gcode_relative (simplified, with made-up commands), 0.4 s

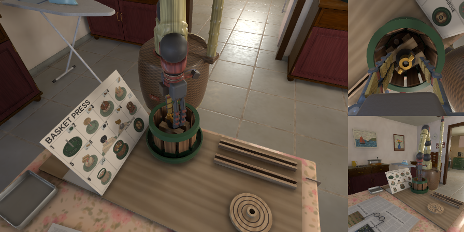R 378 227 954, -1 -1 -100, -52 -86 1, 65. Base. Camera 852 516 1519, -60 -36 -71, -52 86 0

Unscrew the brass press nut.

G91 G1 X0.1 Y0.5 Z-0.1 A0.0 B-0.2 C-34.0 S38.5
